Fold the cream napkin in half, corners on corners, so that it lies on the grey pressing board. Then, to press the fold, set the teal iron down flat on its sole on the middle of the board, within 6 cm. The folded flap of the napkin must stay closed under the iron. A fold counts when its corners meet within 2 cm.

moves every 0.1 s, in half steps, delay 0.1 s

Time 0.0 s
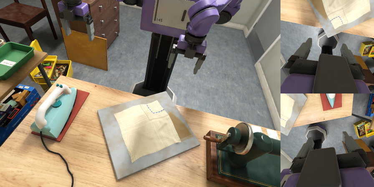C549 R443596407500600500403500525094e422572482 L550604377500600500403500525094e607518431

hold
R502498499500498500500
R502496493497492503500
R503492482494480508500
R508486467486464515500
R514478451481446521500e507482481
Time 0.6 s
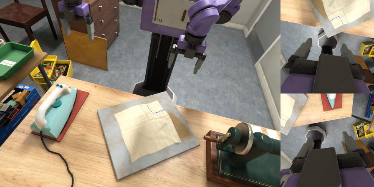C549 R443595406499600499402499522094e422572482 L550604377500600500403500525094e607518431

R522468434476426531500e510472475
R531456419474410541500e515460471
R544444404470394552500e520454465
R558430393468380561500e524448464
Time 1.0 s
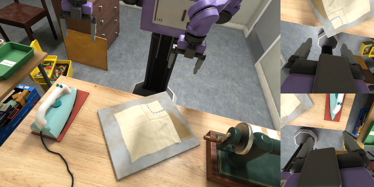C549 R446591397487598485402486488094e424568478 L550604377500600500403500525094e606518431

R573426380470370576500e529446460
R579450367477364590500e535446452
R576504351489364607500e542458438
R573568343500364623500e547474426
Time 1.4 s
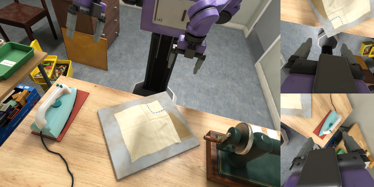C549 R456581379473585456442449437094e428560471 L550604377500600500403500525094e606518431

R583622342509360637500e554488415
R604660356517350646500e558498411
R628684385522340652500e564504411
R641684419523330659500e563502423
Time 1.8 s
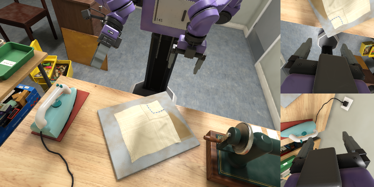C549 R468594355463563431540444427094e437556459 L550604377500600500403500525094e606518431

R632638445518328672500e554492446
R608570463504332680500e536478474
R581514478491340684500e521464500
R561494498484348685500e510458515
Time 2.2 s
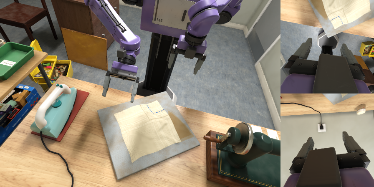C549 R489617343488546412598521498094e446555449 L550604377500600500403500525094e606518431

R547498515480358683500e507456520
R530514532480366677500e505458522
R514530544481372669500e507460523
R496544554483380659500e507462523
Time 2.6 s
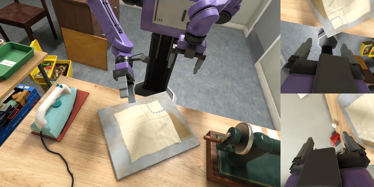C549 R498617344520540411514589543094e448548451 L550604377500600500403500525094e606518431

R477550559486386646500
R461552562490396633500
R450550558494406619500
R443546554496416603500
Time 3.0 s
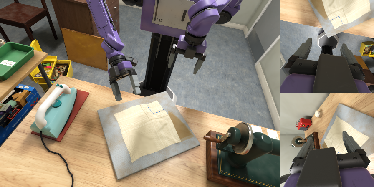C549 R496624352534556424423563512094e449543455 L550604377500600500403500525094e607518431

R444540548499428588500
R446532541500442571500
R455522533501456554500
R467516523503470537500
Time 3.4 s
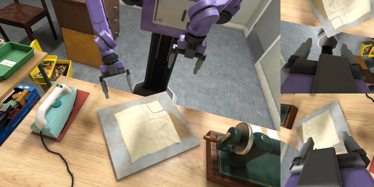C549 R487631360530571436405516473094e449539457 L550604377500600500403500525094e607518431

R482508513503482521500e507492502
hold
hold
hold
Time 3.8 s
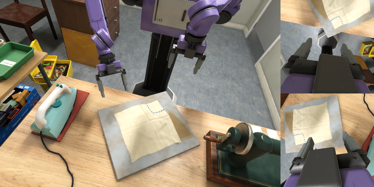C549 R482633363526576441408500460094e450538458 L550604377500600500403500525094e607518431

R500500500500500500500
hold
hold
Le526512478
L501500502e550526454
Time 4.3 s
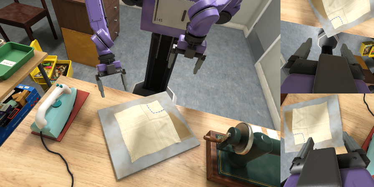C549 R482633363526577441408500460094e450538458 L550604377500600500403500525094e607519430

Le570542435
Le574556429
Le570566427
Le564574430
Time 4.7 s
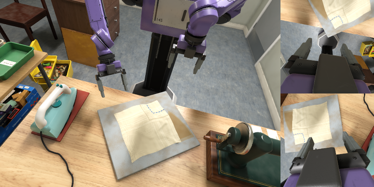C549 R482633363526577441408500460094e450538458 L550604377500600500403500526094e615523423

Le555580432
Le548584436
Le539588441
R500502500500500500466 L499506498497498500466e530586448
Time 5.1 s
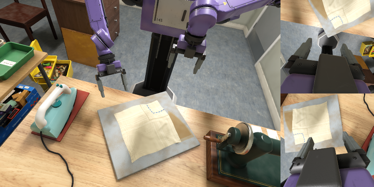C549 R482633363526577441408500460094e450538458 L550604377500600500403500526094e625535412

R500512500 L488530502487488500500e511562464
R500522500 L477556507476478500500e492534478
R498530501 L468578512467470499500e474510488
R498534501 L465586514465468499500e459498493
